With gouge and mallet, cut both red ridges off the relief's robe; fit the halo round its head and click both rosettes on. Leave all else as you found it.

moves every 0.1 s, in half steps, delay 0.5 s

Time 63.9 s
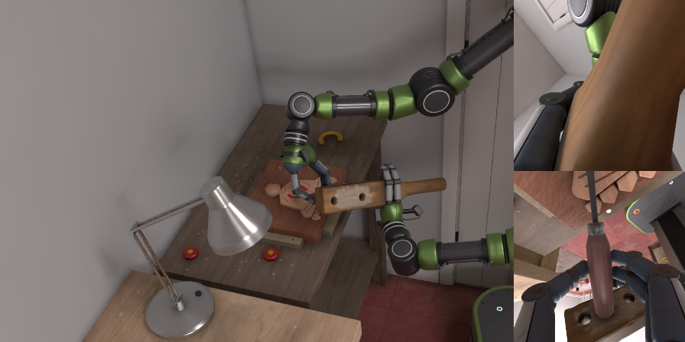C539 R498784569533584457580500561022t500481645i512520645m488520646e581742611 L543773575501429571474568569000t500501642i512498644m488492642e631779509

hold
R502498504
L513488495498488510500
L529476479497468525500
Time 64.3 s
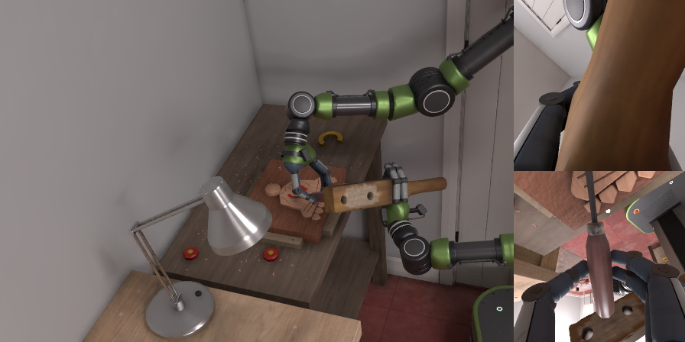C539 R499784569533584456580500561022t500481645i512520645m488520646e581742611 L547770572501429571456563564000t500501642i512498644m488493642e637780508

L523480484497474518500
L499496504496504495500
L470524540496546463500
L448550571496582436500
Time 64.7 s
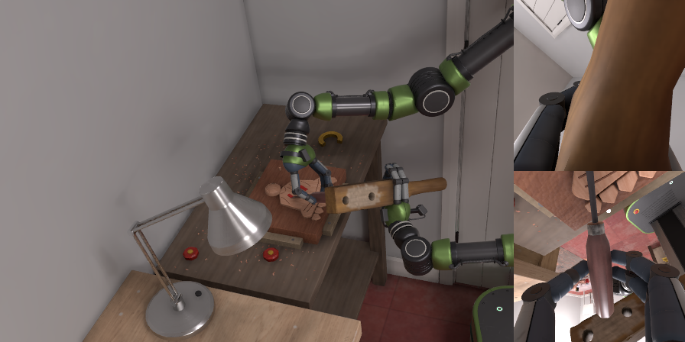C539 R499784569533584457580500561022t500481645i512520645m488520646e581742611 L547770571501429571455563564000t500501642i512498644m488493642e638780507

L459540559
L494498508495508497500
L534466465495456538500
R503500502 L553452452499440558500
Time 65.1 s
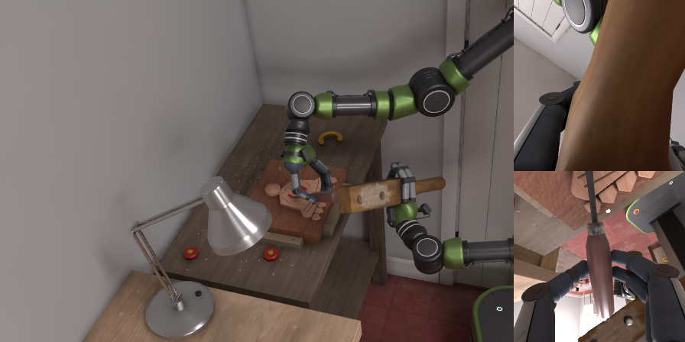C539 R499784569533584457580500561022t500481645i512520645m488520646e581742611 L549768569498429571445559558000t500501642i512498644m488493642e644780506

R501498506 L545456461499450546500
R501498506 L515482489499490512500
L477514526498536474500
R500500503 L451546563498576440500
